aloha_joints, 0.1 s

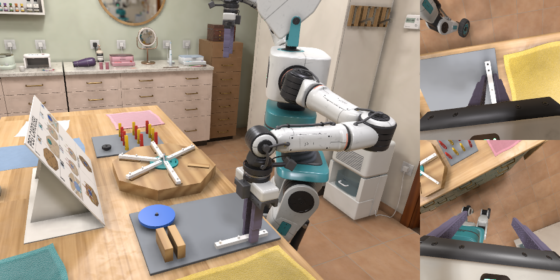R joints 153 38 -112 102 -39 101 -120, 330 -174 1250, 0 0 -100, 0 -100 0, 128. L joints 102 129 -103 108 82 -89 13, 150 617 902, 0 1 -100, -55 84 1, 21. Torso joints 387. Base. Camera 158 1313 1442, 14 -91 -38, -98 -17 5
[1.774, 2.247, -1.796, 1.883, 1.424, -1.549, 0.234, 0.16, 2.677, 0.670, -1.947, 1.788, -0.685, 1.764, -2.102, 1.00, 0.387, 0.000, 0.000, 0.000]

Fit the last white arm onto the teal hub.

[1.774, 2.248, -1.796, 1.883, 1.424, -1.549, 0.234, 0.00, 2.677, 0.669, -1.947, 1.788, -0.685, 1.764, -2.102, 1.00, 0.387, 0.000, 0.000, 0.000]
